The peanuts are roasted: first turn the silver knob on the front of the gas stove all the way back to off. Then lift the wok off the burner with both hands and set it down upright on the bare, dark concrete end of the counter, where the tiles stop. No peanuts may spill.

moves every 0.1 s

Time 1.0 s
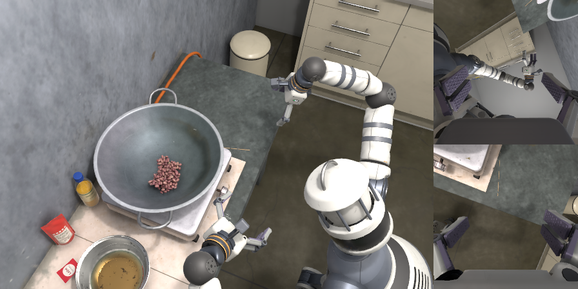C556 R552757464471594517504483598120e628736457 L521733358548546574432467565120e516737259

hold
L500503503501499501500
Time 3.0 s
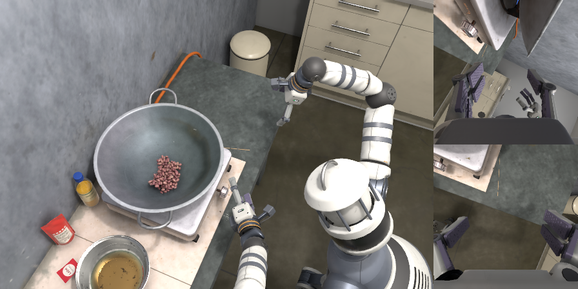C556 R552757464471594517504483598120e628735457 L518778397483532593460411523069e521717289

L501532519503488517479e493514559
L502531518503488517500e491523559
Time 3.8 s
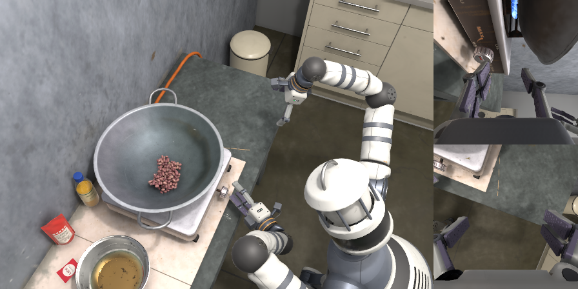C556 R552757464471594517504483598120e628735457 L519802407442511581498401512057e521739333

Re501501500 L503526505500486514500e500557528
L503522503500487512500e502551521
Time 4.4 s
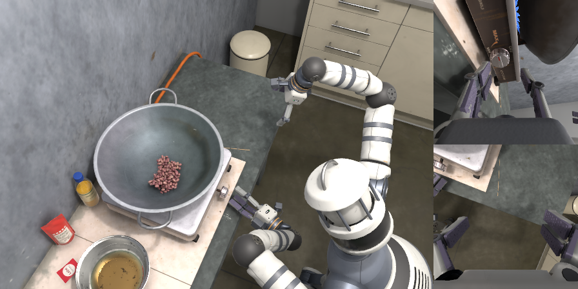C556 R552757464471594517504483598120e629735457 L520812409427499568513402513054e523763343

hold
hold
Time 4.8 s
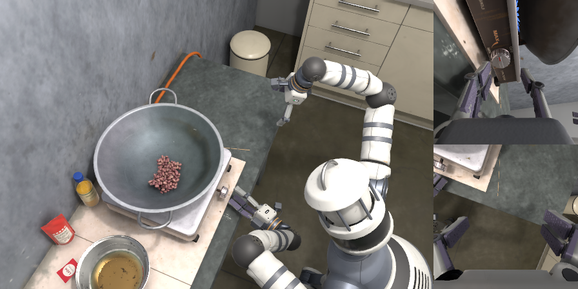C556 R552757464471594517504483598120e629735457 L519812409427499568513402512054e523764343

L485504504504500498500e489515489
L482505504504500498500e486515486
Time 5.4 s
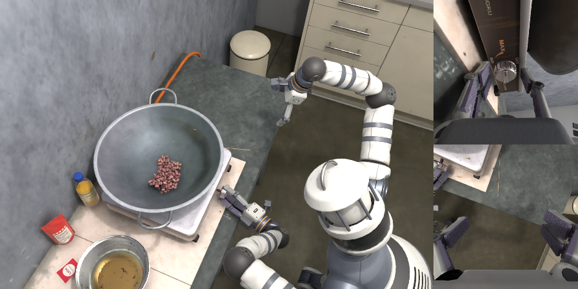C556 R552757464470594517504483598120e628736457 L511813412427497568511401507054e517770337

L497500501
hold
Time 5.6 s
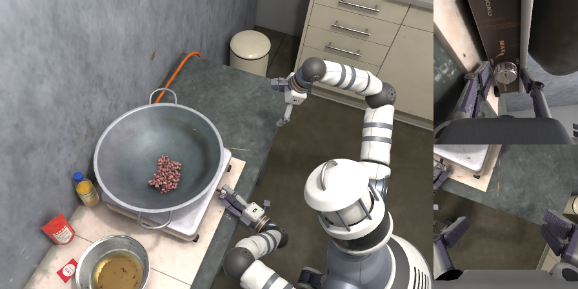C556 R552757464471594517504483598120e628736457 L510813412427497568510401507054e517770337

hold
L500500500500500500474
hold
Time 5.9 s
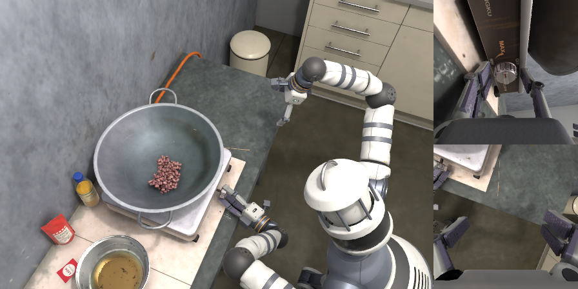C556 R552757464471594517504483598120e628736457 L510813412427497568510401507054e517770337

hold
hold
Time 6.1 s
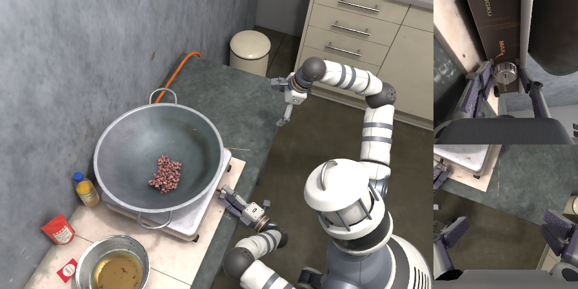C556 R552757464471594517504483598120e628736457 L510813412427497568510401507051e517770337

hold
hold
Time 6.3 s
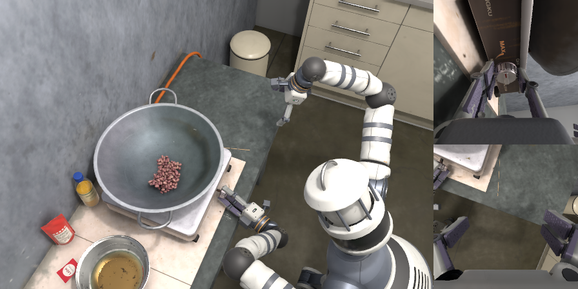C556 R552757464471594517504483598120e628736457 L510814412427497568510401507040e517770337

hold
L500499500496500502500
L500499500491500504500
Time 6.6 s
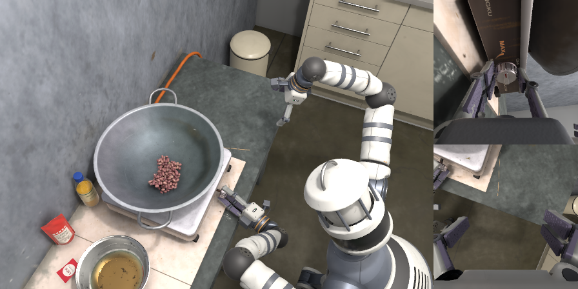C556 R552757464471594517504483598120e628736457 L510814412427497568510401507040e517770337

L500499500486500506500
L500499500483500508500
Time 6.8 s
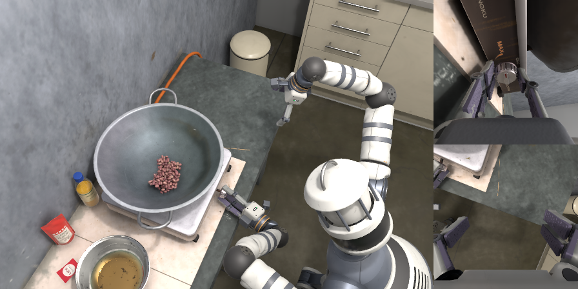C556 R552757464471594517504483598120e628736457 L510813412427501568515403517040e517767337

L500499500481500508500
L500499500481500508500e502486501
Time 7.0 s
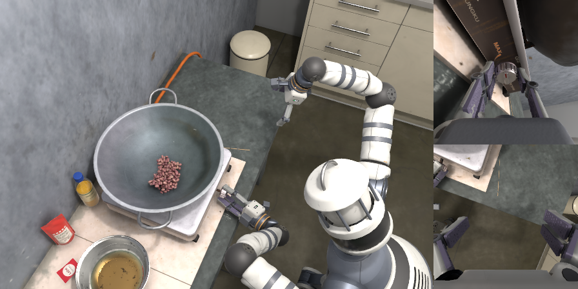C556 R552757464471594517504483598120e628736457 L510813412427506568520407530040e518763338

L500499500481500508500e499493498
L500499500481500508500
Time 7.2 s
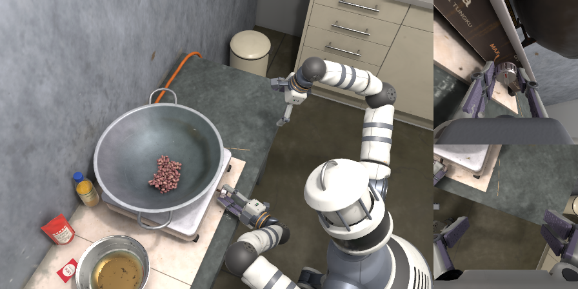C556 R552757464471594517504483598120e628736457 L510813412426511566525413542040e518762338

L500499501481500508500
L500499501482500508500e504490503
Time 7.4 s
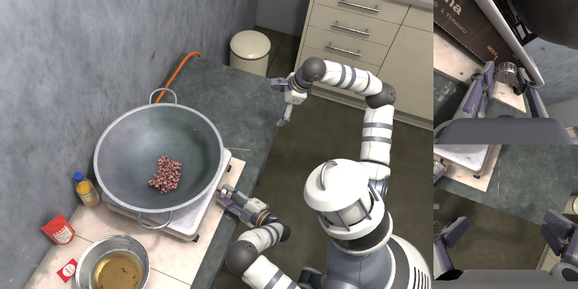C556 R552757464471594517504483598120e628736457 L510813412425515565530421553040e518759338

L500499501482500507500e501495500
L500499501482500507500
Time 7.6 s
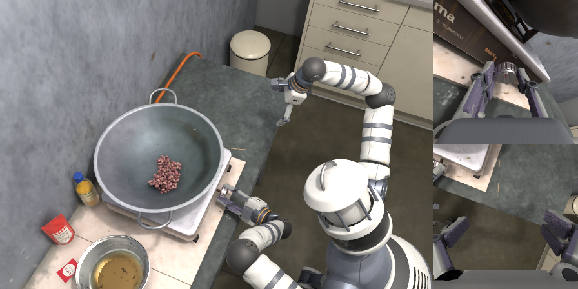C556 R552757464471594517504483598120e628736457 L510813412425518563533427560040e519758338

L500499501481500508500e504493503
L501499501481500508500e502498502
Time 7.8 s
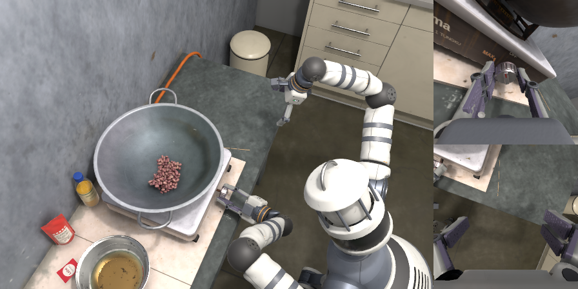C556 R552757464471594517504483598120e628736457 L510813412423524560537441571040e519756339

L501499501481500508500
L501499501482500508500e504499504
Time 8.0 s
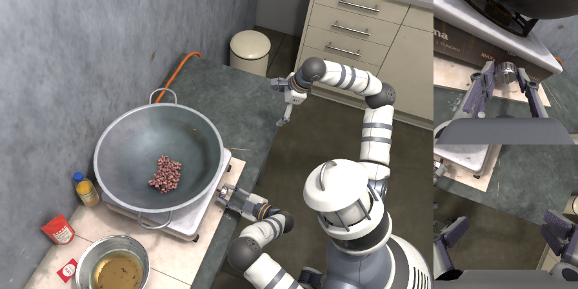C556 R552757464471594517504483598120e628736457 L510813412422527556540453578040e520756339

L501499501482500508500e504500504
L501500501482500508500
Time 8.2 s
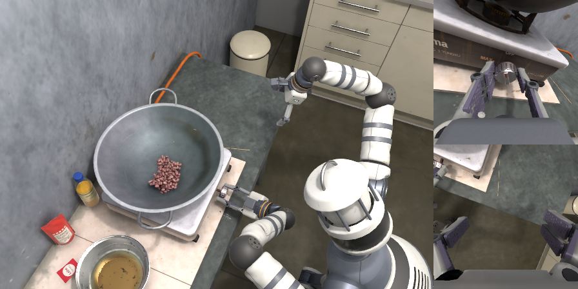C556 R552757464471594517504483598120e628735457 L510813412420530553543466584040e521756340

L501500501483500507500e504503505
L501500501485500506500e501507503
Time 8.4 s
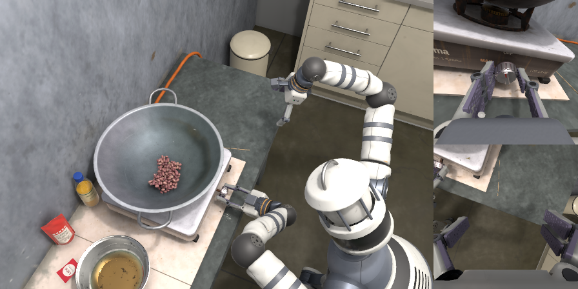C556 R552757464471594517504483598120e629735457 L510813412419532549544479587040e522755341

L501500501486500506500
L501500501487500506500
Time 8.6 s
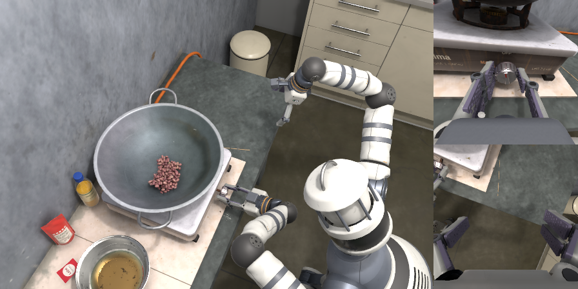C556 R552757464471594517504483598120e628736457 L510813412417533546545489589040e522757342

L501500501487500506500e506502506
L501500501487500505500e503506504
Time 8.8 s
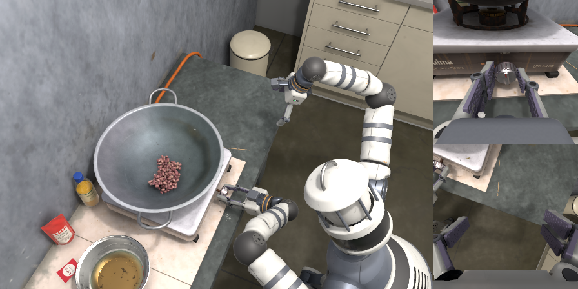C556 R552757464471594517504483598120e628736457 L510813412417534543545496589040e523756343

L501500501489500505500
L501500501491500504500
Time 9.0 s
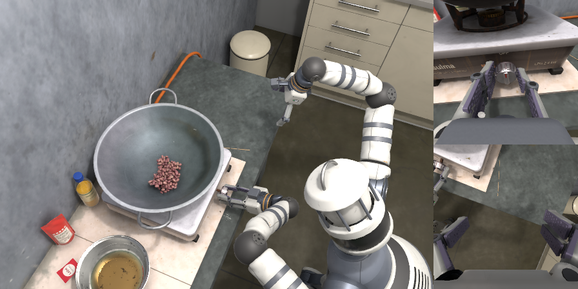C556 R552757464471594517504483598120e629735457 L510813412415535540545508589040e524757344

hold
L501500501498500501500
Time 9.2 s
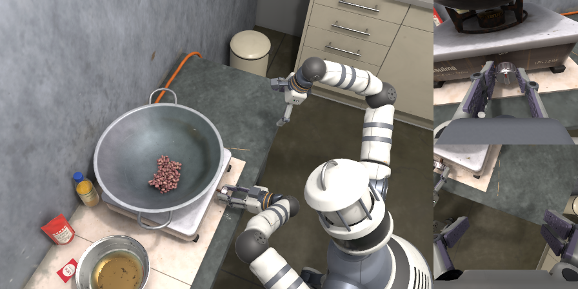C556 R552757464471594517504483598120e628735457 L510813412415535538544511589040e525757344

hold
hold
L500500500500500500500
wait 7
L500500500500500500515
hold
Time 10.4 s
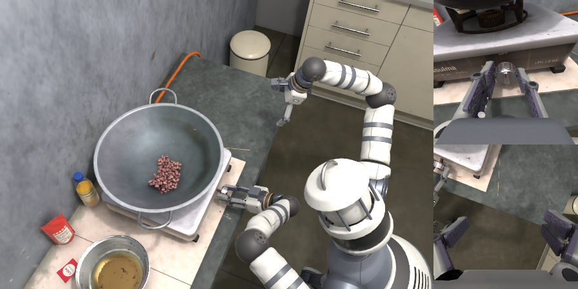C556 R552757464471594517504483598120e629735457 L510813412414535538544511589040e525757344

hold
hold
